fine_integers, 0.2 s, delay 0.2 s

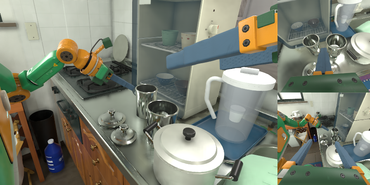R 357 -135 1210, 17 90 -40, 97 -23 -10, 80. L 464 197 1033, 79 -15 -59, -19 -98 0, 0. Camera 159 -257 1265, 55 72 -42, 80 -59 2
35742,-13479,120990,-17313,-12730,-10261,8000,46419,19681,103289,27161,-2620,13838,0

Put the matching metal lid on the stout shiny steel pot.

35598,-13414,121044,-17302,-12749,-10274,8000,45676,20684,102554,27255,-2185,13939,4000
